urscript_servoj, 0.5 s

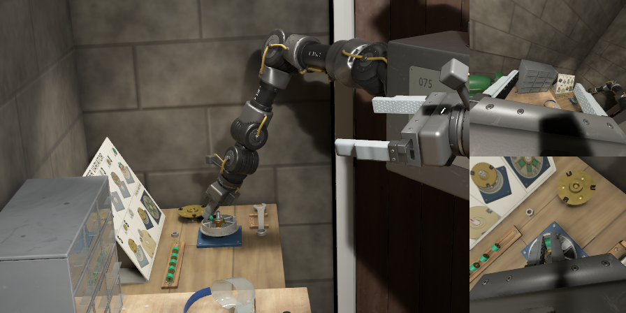R joints 39 95 -105 90 -5 -25 -35, 236 -799 71, 27 -49 -83, -88 -48 0, 13. L joints 57 59 -15 124 -49 14 -70, 505 216 596, 44 -89 -7, -87 -45 22, 110. Torso joints 904. Base. Camera 1101 949 865, -46 -83 -31, -87 50 -6
servoj([0.6768, 1.6536, -1.8246, 1.5677, -0.0952, -0.4370, -0.6176]) # right
rq_move(226) # right
servoj([0.9861, 1.0229, -0.2700, 2.1633, -0.8564, 0.2377, -1.2222]) # left
rq_move(0) # left
set_torso([0.904])
set_base([0.000, 0.000, 0.0000])

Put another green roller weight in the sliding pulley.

servoj([0.6946, 1.7174, -1.7509, 1.6503, -0.1098, -0.4186, -0.7611]) # right
rq_move(203) # right
servoj([0.9873, 1.0214, -0.2719, 2.1598, -0.8574, 0.2381, -1.2245]) # left
set_base([0.000, 0.000, 0.0003])
